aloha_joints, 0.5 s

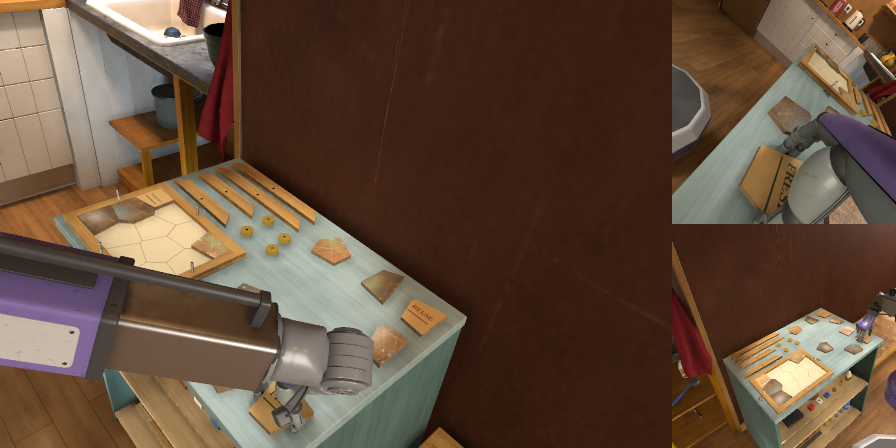R joints 22 71 147 29 -94 -129, 559 -121 15, 0 0 -100, -23 97 0, 69, tips 15 1 122, 24 82 123, 6 87 123, -9 31 78, -18 32 69. Torso joints 696. Base. Camera 339 -550 719, 46 67 -58, 86 -50 10
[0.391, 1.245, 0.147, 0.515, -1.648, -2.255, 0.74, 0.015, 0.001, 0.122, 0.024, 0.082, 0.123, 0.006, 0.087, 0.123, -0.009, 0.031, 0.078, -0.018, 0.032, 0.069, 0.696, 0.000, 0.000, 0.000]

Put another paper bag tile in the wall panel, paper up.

[0.391, 1.264, 0.143, 0.517, -1.665, -2.246, 0.55, 0.015, 0.007, 0.122, 0.023, 0.078, 0.123, 0.006, 0.085, 0.123, -0.008, 0.030, 0.071, -0.017, 0.031, 0.065, 0.696, 0.000, 0.000, 0.000]
